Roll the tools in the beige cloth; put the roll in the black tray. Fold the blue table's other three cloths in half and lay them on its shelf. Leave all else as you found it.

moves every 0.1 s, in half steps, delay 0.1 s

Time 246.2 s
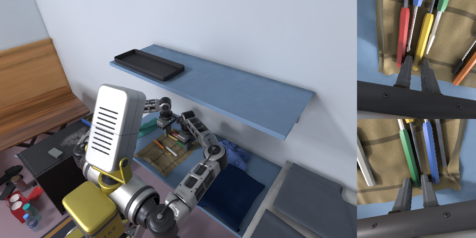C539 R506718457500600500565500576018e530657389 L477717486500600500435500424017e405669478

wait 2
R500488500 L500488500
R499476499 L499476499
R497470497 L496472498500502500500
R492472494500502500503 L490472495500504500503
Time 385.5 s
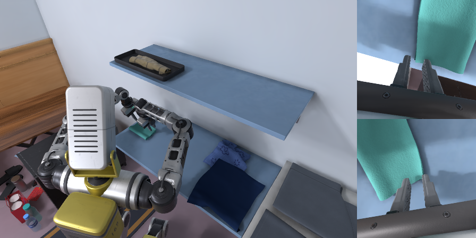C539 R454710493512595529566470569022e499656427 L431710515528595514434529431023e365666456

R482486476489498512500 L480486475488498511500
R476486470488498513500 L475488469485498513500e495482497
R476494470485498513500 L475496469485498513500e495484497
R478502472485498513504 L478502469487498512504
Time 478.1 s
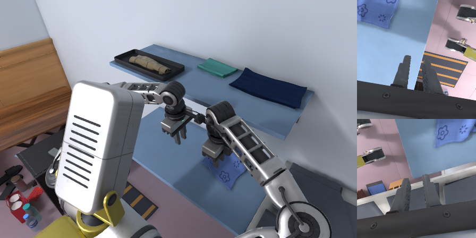C539 R528642369508599510565487575022e554606301 L497642396509599510435513426022e429608420

R500540500e500540500 L500542500e500540500
R500538500e500538500 L500540500e500540500
R500538500e499538499 L500536500e500538500
R500538500e500538500 L500538500e500538500
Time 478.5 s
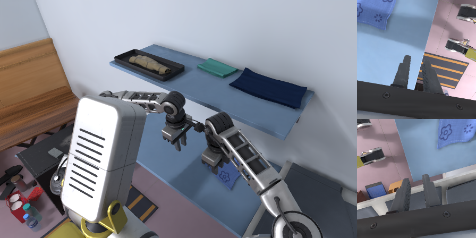C539 R528651369508599510565487575022e554615301 L497651396509599510435514426022e429617420

R500538500e500538500 L500538500e500538500
R500538500e500538500 L500538500e500538500
R500538500e500538500 L500538500e500538500
R500538500e500538500 L500538500e500538500
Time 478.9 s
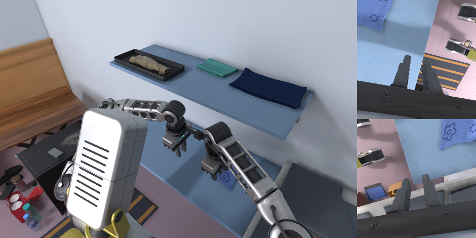C539 R528659369508599510565487575022e554624301 L497660396509599510435514426022e429625420

R500534500e499536501 L500534500e499536499
R500526500e497532500 L500524500e500532497
R500516500e497522500 L500516500e500522497
L500508500
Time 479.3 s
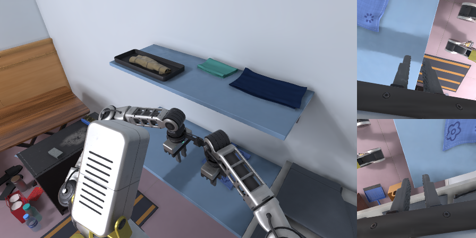C539 R528667369508599511565487574022e553632301 L497667396509599510435513426022e429633420

hold
R500502500
hold
hold
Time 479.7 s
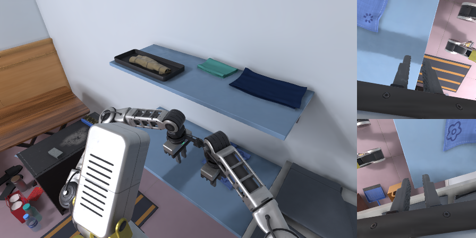C539 R528667369508599511565487575022e553633301 L497668396509599510435514426022e429634420

R500504500 L501504501
R503524503 L505524506
R507550507501500499503 L508548512501500499503
R512576516 L516574521
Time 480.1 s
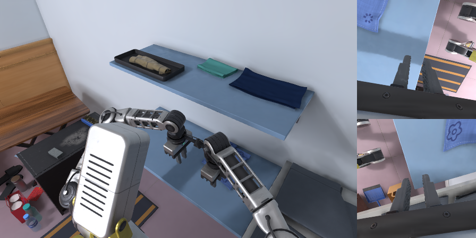C539 R528669369508599511565487575022e554634301 L497670397509599510435514426022e429635420

R514590519500500497500 L521588527501500499500
R518584524500502497500 L525584531
R520568525501504499500 L528568534501500499500e509530508
R525556531501506499500 L533556543
